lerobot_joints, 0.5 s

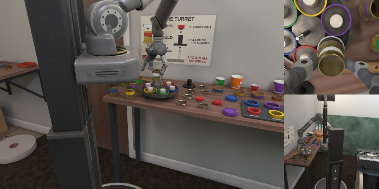R joints -19 54 54 109 -74 59 -40, 311 455 130, 0 1 -100, -63 78 1, 43, tips 0 -35 175, 30 99 175, 0 32 178, -30 95 176. Torso joints 890. Base. Camera 115 -693 458, 8 92 -39, 100 -9 -1
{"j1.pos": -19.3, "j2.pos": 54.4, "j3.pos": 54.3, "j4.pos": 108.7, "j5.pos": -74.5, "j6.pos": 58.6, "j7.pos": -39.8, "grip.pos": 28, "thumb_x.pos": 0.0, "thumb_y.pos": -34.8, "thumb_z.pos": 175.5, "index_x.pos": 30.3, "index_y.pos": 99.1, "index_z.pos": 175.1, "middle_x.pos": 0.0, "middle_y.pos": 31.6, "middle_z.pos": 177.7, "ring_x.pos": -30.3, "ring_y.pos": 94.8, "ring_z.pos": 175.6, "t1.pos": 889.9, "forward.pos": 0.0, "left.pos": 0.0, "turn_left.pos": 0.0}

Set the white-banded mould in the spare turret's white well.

{"j1.pos": -19.7, "j2.pos": 54.6, "j3.pos": 53.8, "j4.pos": 108.8, "j5.pos": -74.9, "j6.pos": 58.1, "j7.pos": -39.0, "grip.pos": 19, "thumb_x.pos": 0.0, "thumb_y.pos": -6.1, "thumb_z.pos": 165.5, "index_x.pos": 30.3, "index_y.pos": 98.9, "index_z.pos": 175.2, "middle_x.pos": 0.0, "middle_y.pos": -11.3, "middle_z.pos": 158.7, "ring_x.pos": -30.3, "ring_y.pos": 95.0, "ring_z.pos": 175.5, "t1.pos": 890.1, "forward.pos": 0.0, "left.pos": 0.0, "turn_left.pos": 0.0}
